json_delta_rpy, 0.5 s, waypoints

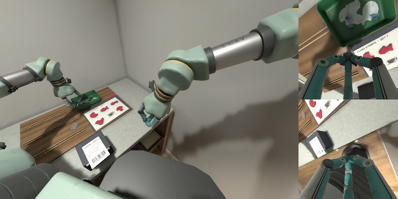R 336 102 200, -1 33 -94, 3 -94 -33, 0, tips 0 -7 146, 7 4 147, -6 4 147. L 390 590 99, 0 0 -100, 88 -48 -1, 9, tips 0 16 143, 12 -10 144, -4 -2 138. Base. Camera 105 27 535, 71 21 -67, 28 -96 0

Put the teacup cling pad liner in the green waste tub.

{"right": {"position": {"x": -0.1, "y": -0.5, "z": 0.5}, "thumb": {"thumb_x": 0.0, "thumb_y": 3.3, "thumb_z": -1.8}, "index": {"index_x": -4.8, "index_y": -3.2, "index_z": -2.1}, "middle": {"middle_x": 6.0, "middle_y": -3.2, "middle_z": -2.6}}, "left": {"position": {"x": -38.8, "y": 23.3, "z": -0.3}, "rotation": {"roll": 0.2, "pitch": 0.1, "yaw": 3.6}, "grip": 0.00, "thumb": {"thumb_x": 0.0, "thumb_y": -5.7, "thumb_z": -2.8}, "index": {"index_x": -9.0, "index_y": 8.2, "index_z": -5.9}, "middle": {"middle_x": 0.1, "middle_y": 0.1, "middle_z": 0.0}}, "base": {"forward": -0.7, "left": 0.9, "turn_left": -3.1}}
